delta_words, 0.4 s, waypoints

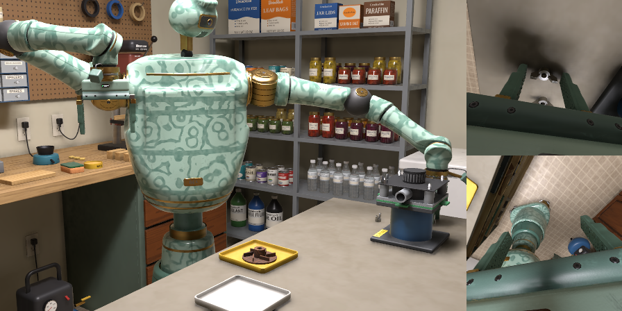R -313 161 1288, 0 100 0, -98 0 -22, 110. L 617 476 1553, -1 100 0, -59 -1 -81, 54. Base. Camera 493, 0 18 98, 100 0 0

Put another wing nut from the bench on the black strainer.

R right 0 L left 1 down 1 tipright 1 close 21 B500500500
